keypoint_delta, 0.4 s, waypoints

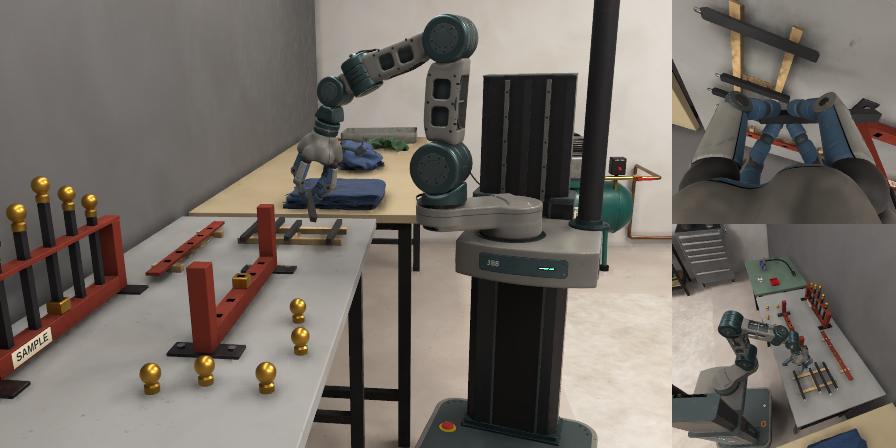R -74 317 1487, -28 95 13, -57 -5 -82, 18, tips 0 -19 155, 19 0 157, 0 18 156, -18 0 156. Base. Camera 452, -1 26 97, 100 3 0

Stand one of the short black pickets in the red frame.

R519500379418461509447467526t500523485i461500470m500462471r538500472 B500500500
